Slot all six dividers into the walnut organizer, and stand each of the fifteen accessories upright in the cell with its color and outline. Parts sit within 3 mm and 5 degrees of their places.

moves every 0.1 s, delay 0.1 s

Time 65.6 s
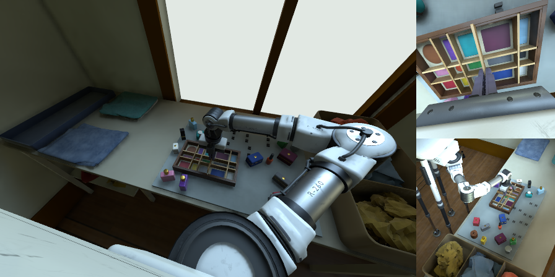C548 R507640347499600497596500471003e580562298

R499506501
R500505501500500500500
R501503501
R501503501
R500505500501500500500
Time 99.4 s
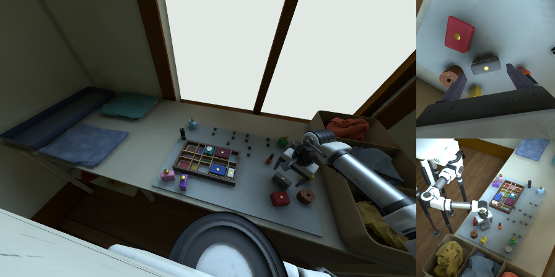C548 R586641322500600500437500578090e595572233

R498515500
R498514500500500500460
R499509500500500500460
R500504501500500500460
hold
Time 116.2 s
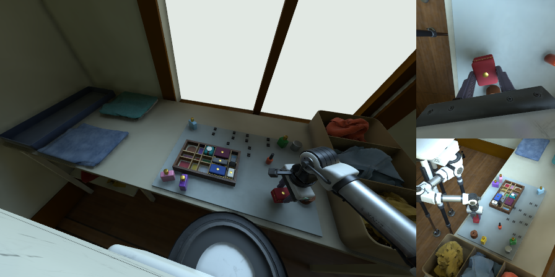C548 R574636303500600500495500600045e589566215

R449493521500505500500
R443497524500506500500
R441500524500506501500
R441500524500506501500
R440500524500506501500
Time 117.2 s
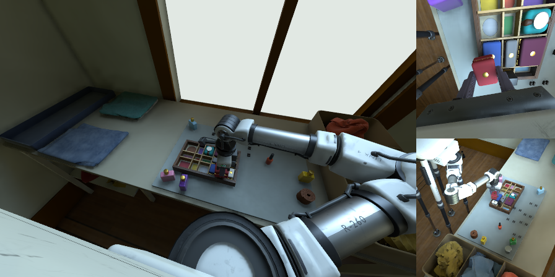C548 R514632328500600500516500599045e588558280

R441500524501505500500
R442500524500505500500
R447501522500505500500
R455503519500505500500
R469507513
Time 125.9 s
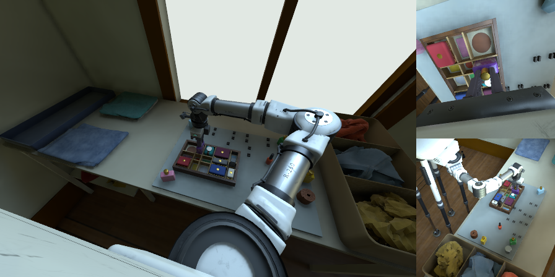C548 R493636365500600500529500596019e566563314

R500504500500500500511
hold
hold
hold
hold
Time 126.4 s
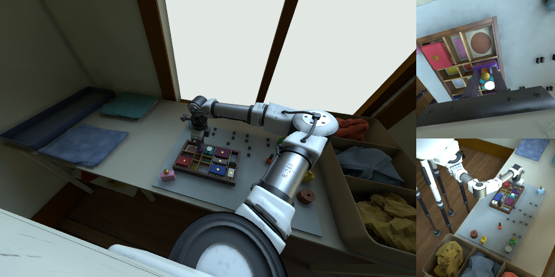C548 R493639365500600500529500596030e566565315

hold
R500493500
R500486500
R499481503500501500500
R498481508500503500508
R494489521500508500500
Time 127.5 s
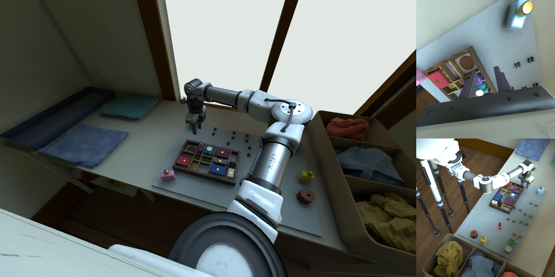C548 R487630387500600499552501585038e553563325

R484501557501520499500
R486501550501517500500
R491503535501512500500
R495505520501507499500
R498504509
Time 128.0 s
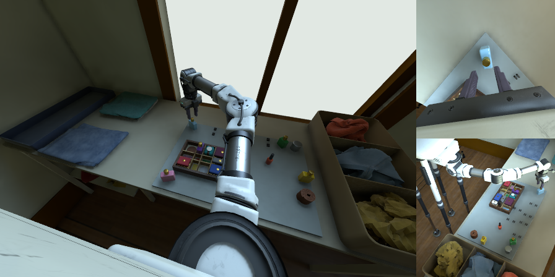C548 R480631415500600499578501563038e524570337

hold
hold
hold
R500503500
R500507500
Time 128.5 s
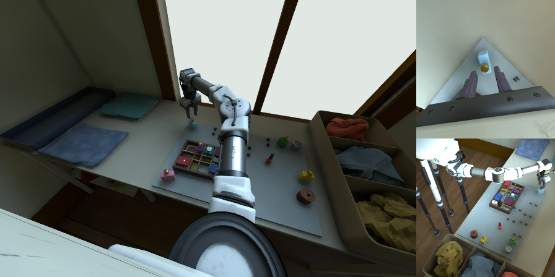C548 R479632416500600500578500562038e523570337

R500513500
R500517500
R499515500
R499510500500499500462
R500505500
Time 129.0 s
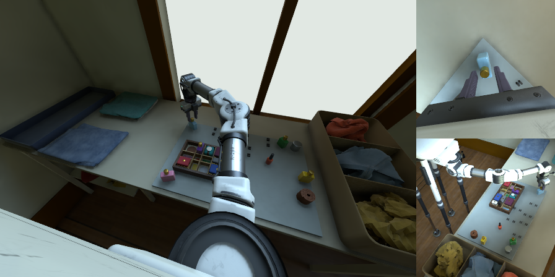C548 R479639416500600500578500562038e523573337

R500503500
hold
hold
hold
R500495500
R501487499500501501500
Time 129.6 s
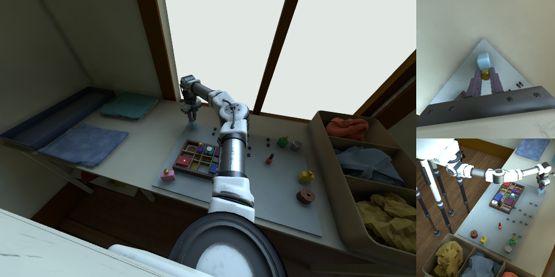C548 R479640416500600500578500563019e523574338

R504473495501502500500
R510464490500505500500
R519469479500509500500
R529481468500514500500
R537491459499518500500
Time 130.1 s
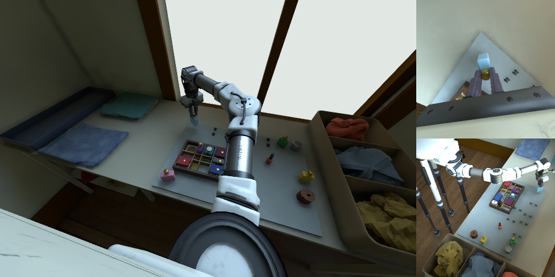C548 R484627411500600501583500556019e532566334

R540497454499520501500
R541500452499521501500
R542500452499521500500
R543500452499521500500
R543499452499521500500
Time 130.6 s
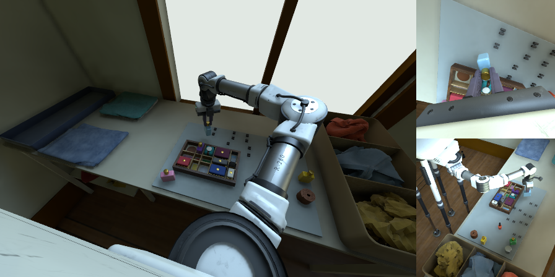C548 R505625387500600501597500523019e561557317

R542499452499521500500
R541500452499521500500
R539500455499520500500e532500451
R535500460500518500500e529510454
R526501471500513500500e520509465
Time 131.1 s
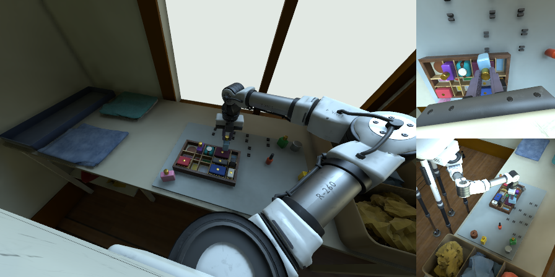C548 R527625362500600500599500485019e581552291

R517503482500508500500
R508508492499504500500
R502511497
R500508500
hold
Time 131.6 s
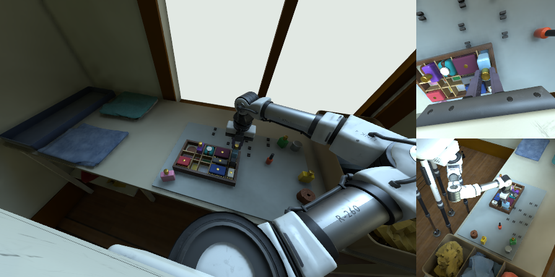C548 R535628352500600500596500471019e587555280

hold
hold
R501503501
R502508501
R501513501
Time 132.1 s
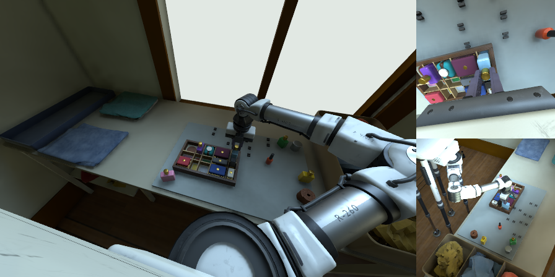C548 R535630353500600500596500471019e587555280

R500517500
R500517500
R500513500
R500508500
R500504500500500500511
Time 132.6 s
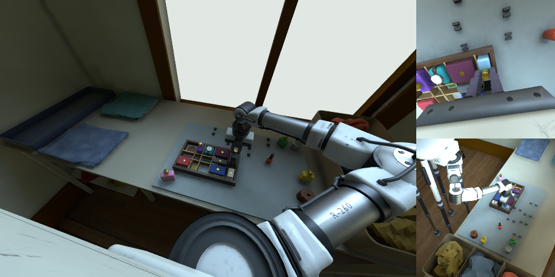C548 R535638353500600500596500471019e588559282

R500501500
hold
hold
R500501500
hold
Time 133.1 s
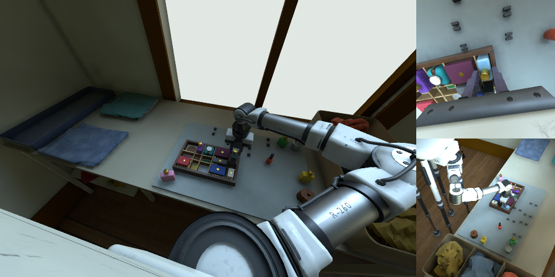C548 R536638353500600500596500471030e588560282

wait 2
R500493500
R500486500
R503482500
R507483501500499500533
R519489505500496500500
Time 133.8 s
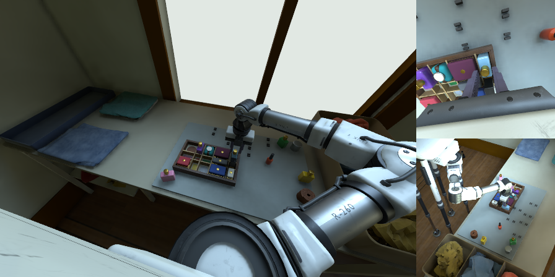C548 R536632353500600500596500471030e588556280

R531496508500493500500
R545500510500490500500
R555500512500488500500
R560500513500487500500
R561501513501486500500
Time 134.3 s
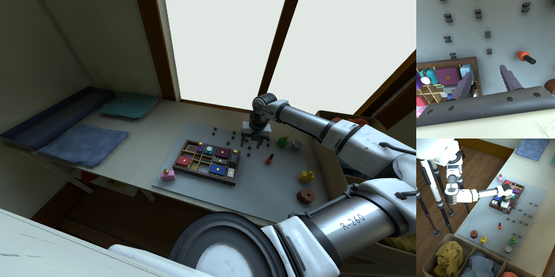C548 R555630357500600500599500485063e590559275

R561501513501486500500
R561500514500487499500
R561500514500486499500
R561500514501486499500
R561501514501486499500
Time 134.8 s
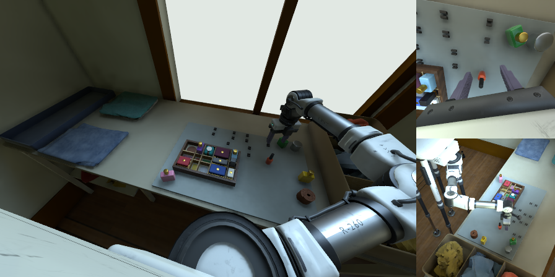C548 R588630364500600500599501511063e592564274

R560503514500487499500
R554512514500488499500
R545521512501489499500
R531522508501493499500
R518517505500496499500
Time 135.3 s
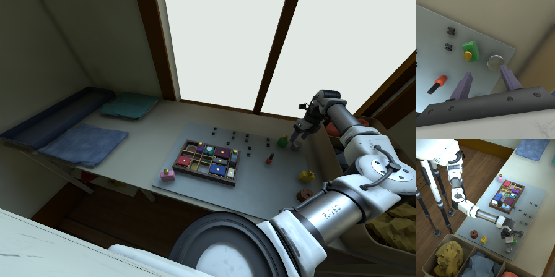C548 R620637370499600500594500535063e588574287

R507509503
hold
hold
hold
hold
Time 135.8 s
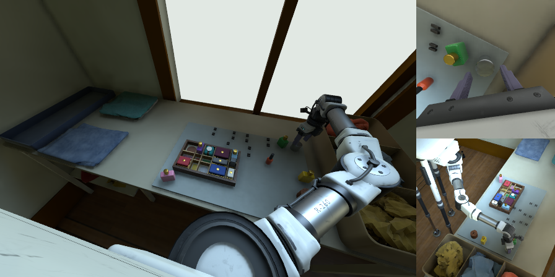C548 R623640371500600500593500537063e587576289

hold
R500507500
R499513500
R499516500
R499515500500500500460
R500510500500500500460
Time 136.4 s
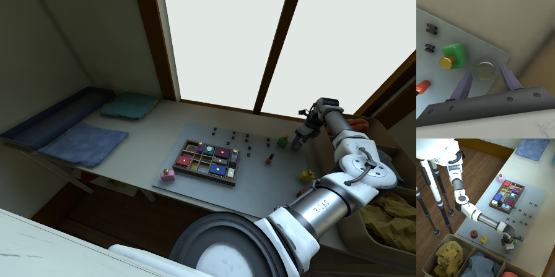C548 R623644371500600500593500537063e588578288

R500505500500500500460
hold
hold
R500500500500500500460
R500500500500500500490
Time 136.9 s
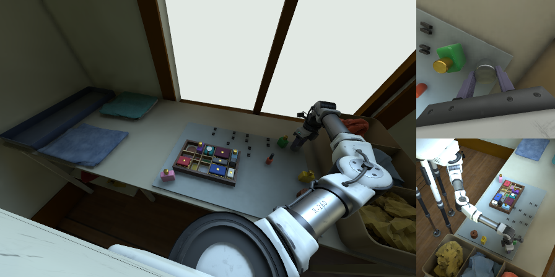C548 R623647371500600500593500537044e588579289

R500500500500500500490
R500500500500500500490
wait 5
R500493500
R500484500
R499469500
R496457499
R485456495500498500500
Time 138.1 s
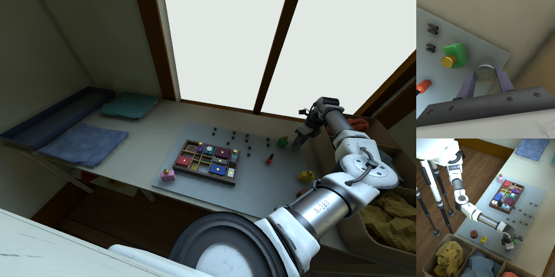C548 R622638371500600500593500537044e588573287

R472462492500497501500
R458476488500496501500
R445489485500495500500
R438498482499495500500
R436500482499495501500
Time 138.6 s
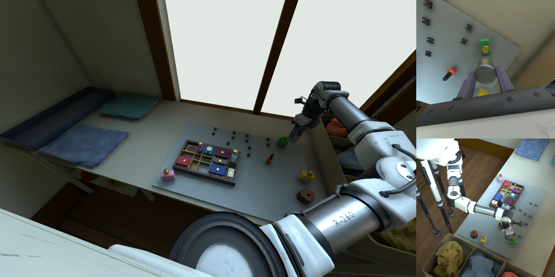C548 R605624367501600501591499542044e591564277

R436500482500495501500
R435500482500494501500
R435501482500494501500
R435500483500495501500
R435500483499495501500
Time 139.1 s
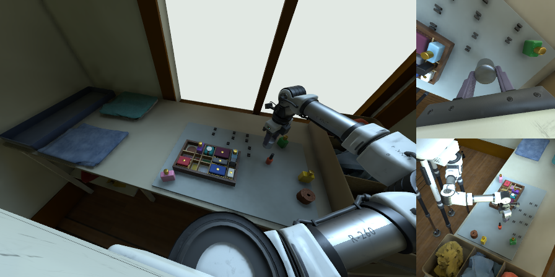C548 R567624356501600501585499552044e592558269

R435500483499494501500
R435500483500494501500
R435500482500494501500
R436500482500494500500e490497526
R436501483500495500500
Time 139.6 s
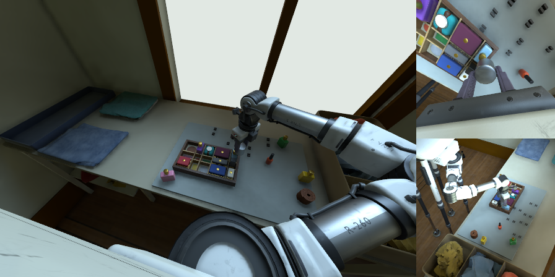C548 R536624348500600500580500560044e589555276

R437502483499495501500
R440505483499495501500
R451516486500496501500
R464526490500497500500
R479526495500498500500
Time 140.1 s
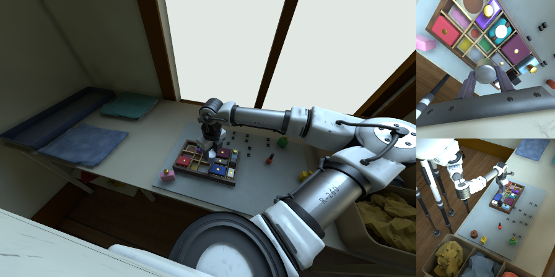C548 R504628339500600500574500567044e580554294

R491519498
R498510499
hold
hold
hold
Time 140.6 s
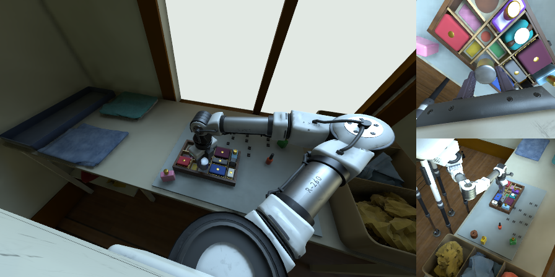C548 R498636338500600500573500568044e577557300

R499504500
R499509500
R499514500
R500517500
R500516500
R499513500
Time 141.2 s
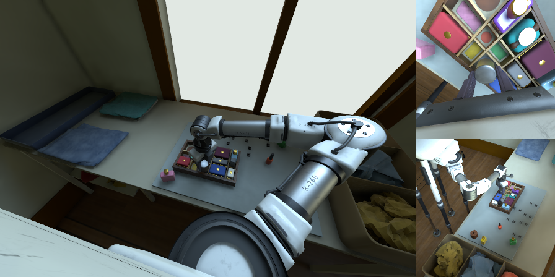C548 R497642338501600500573500568044e577560302

R500508500
R500504500500500500510
R500501500500500500505
hold
hold
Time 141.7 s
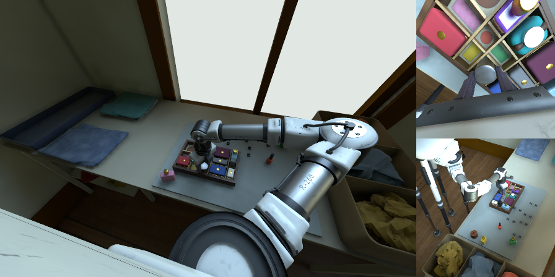C548 R497646338500600500573500568044e577562303

hold
hold
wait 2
R500493500
R501484500
R503473500
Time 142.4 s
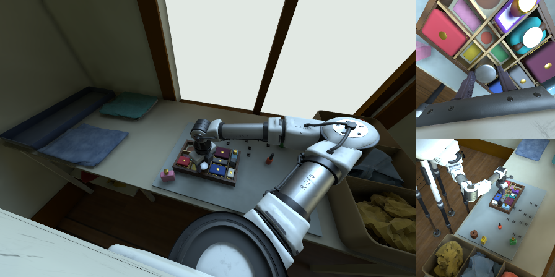C548 R497644338500600500573500568049e577562302

R507467501500500500484
R520474503500501500500
R535486505
R550495507500502500500
R560499509500503500500
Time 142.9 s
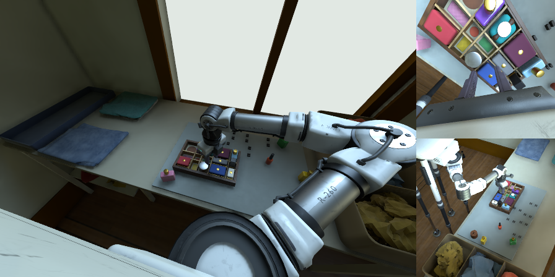C548 R509632339500600500574500568034e581555292

R565500509500503500500
R566500509500502500500
R566500510500502500500
R566501510500503500500
R566501509500503499500
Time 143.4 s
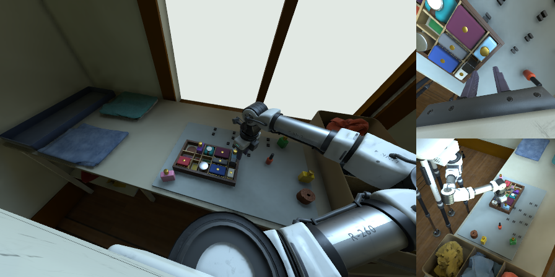C548 R548632345499600500577501563033e592559267

R566500509500503499500
R561500509
R553501508500502500500
R536502506
R520504503501501499500
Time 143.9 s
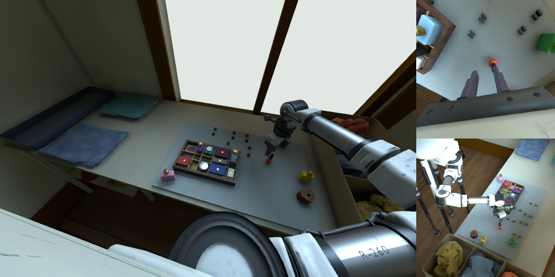C548 R576632348499600500580501560033e594561261

R508503501
hold
R500500500
hold
R500501500
R500504500
R500507500
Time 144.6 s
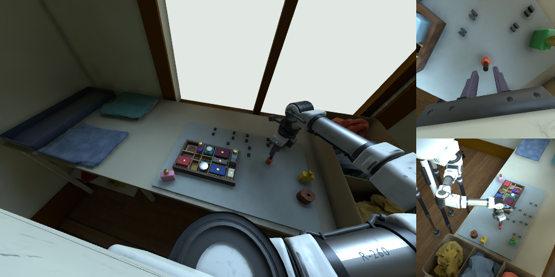C548 R580633349500600500580500560033e594562260

R500513500
R500518500
R501516501
R500511500500500500467
R500505500
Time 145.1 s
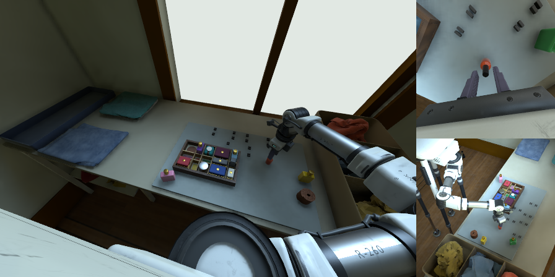C548 R580640349500600500580500560033e595566261

R500503500
hold
hold
hold
R500494500
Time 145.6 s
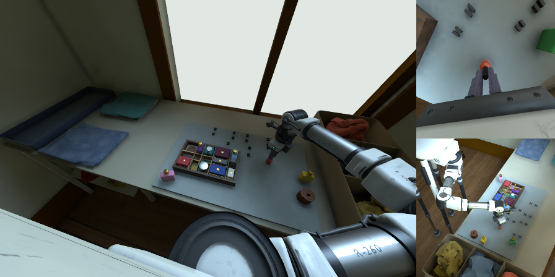C548 R580641349500600500580500560013e595567261

R499485500
R494471500e498488499
R486459500e497484499
R471456501500499500500e494477505
R456461502499498500500e492476512
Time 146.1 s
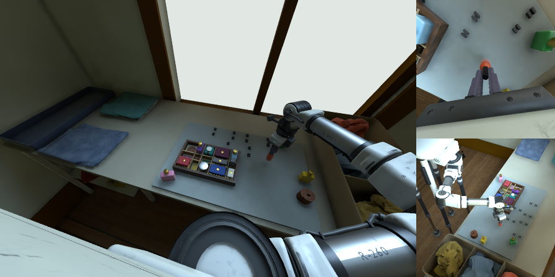C548 R577630349500600501580499560013e594562260

R444474502499498500500
R438487502500498501500
R437495502500498501500
R437499502500497500500
R436500503500497500500
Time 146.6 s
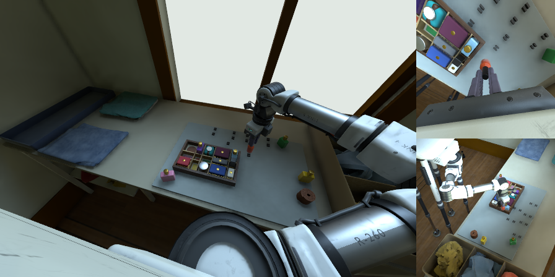C548 R548618350500600500578500563013e590552270

R436500503500498501500
R436500503500498501500e484508543
R437500502500497500500e481513546
R438502502e475506545
R441506502500498500500
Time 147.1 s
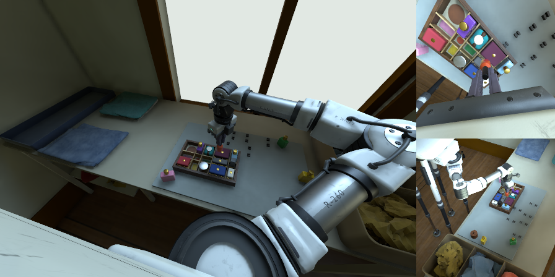C548 R513618352500600500575500567013e580553292

R452517502
R465526502500498501500
R481525501
R492518501
R498509500
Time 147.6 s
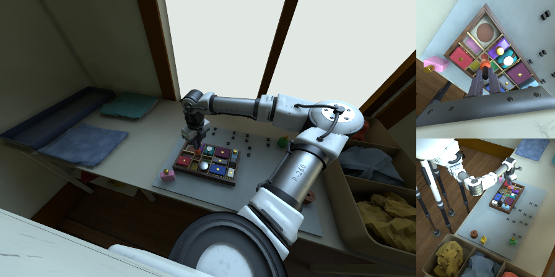C548 R490627353500600500573500569013e568556310

hold
hold
hold
R500504500
R500508499
R500513499
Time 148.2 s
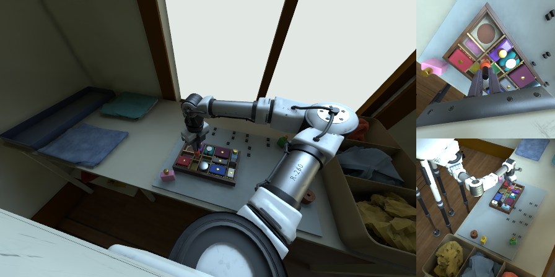C548 R489631353500600500573500569013e568558311

R500517500
R500517500
R500514500
R500509500
R500504500500500500512
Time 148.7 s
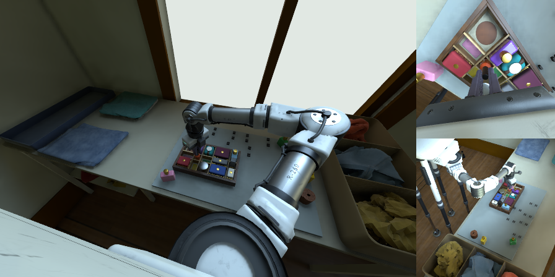C548 R489639353500600500573500569013e568561312

hold
hold
hold
hold
hold
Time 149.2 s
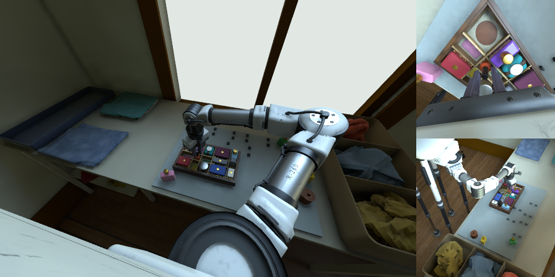C548 R489639353500600500572500569025e568562312

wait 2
R500493500
R500486500
R502482499
R506483497500500500540
R518490493500501500540
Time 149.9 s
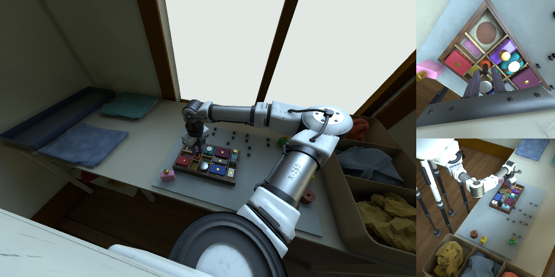C548 R490634352500600500573500569025e568559311

R531497487500501500540
R546500481500501500540
R555500477500501500540
R560500475500502500534
R561500475500502500500
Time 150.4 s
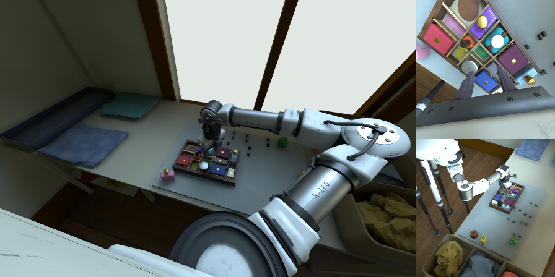C548 R509632344500600500574500568057e582557293

R561500475500502500500
R560500475499502500500
R560500475499502499500
R561500475500502499500e507506438
R561500475500502500500
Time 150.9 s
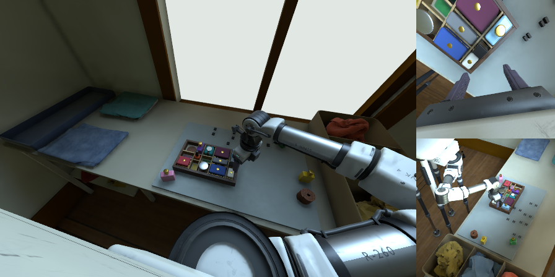C548 R542631331500600500576500565076e593558257

R561500475500502500500
R561501475
R561501476500502499500
R561500476
R561502476500502500500
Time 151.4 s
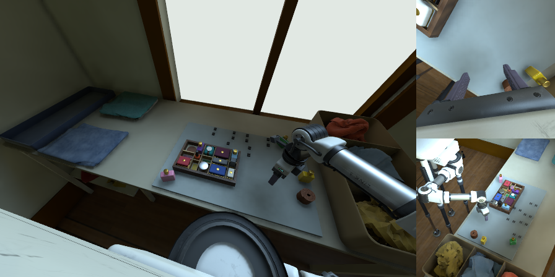C548 R575632317500600501578500562076e592561228

R556511477500502500500
R548521480
R533522487500501499500
R519518493
R508510497
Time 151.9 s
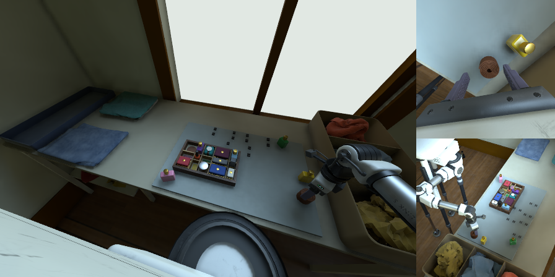C548 R602639305499600501580500560076e590567216

hold
hold
hold
hold
R500506500500497500500
R500512500500495500500
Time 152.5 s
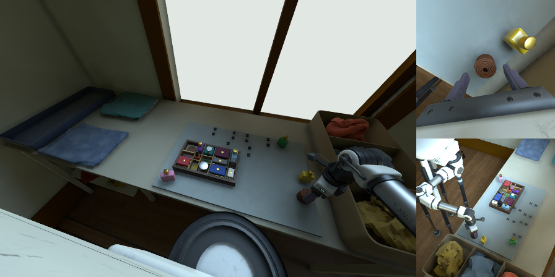C548 R605641304500600500580500560076e590568216

R500514499500494500500
R500513499500493500460
R500509500500496500460
R500504500500499500460
R500501500
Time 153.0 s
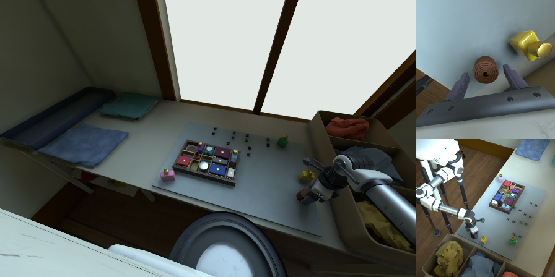C548 R605647304500600500574500567076e590571216

hold
R500500500500500500460
R500500500500500500490
R500500500500500500490
R500500500500500500490
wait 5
R500493500
R499484501
